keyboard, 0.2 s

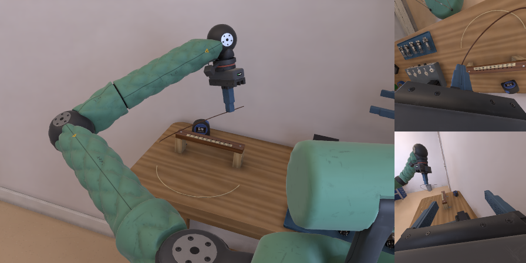R 589 468 1094, -81 7 58, 57 -12 81, 110. L 136 522 1097, 20 96 -21, -63 29 72, 0. Camera 780, 3 49 87, 100 -7 0

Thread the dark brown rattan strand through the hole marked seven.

R> w1 L> a2 r1 w14 k4 q7 l3
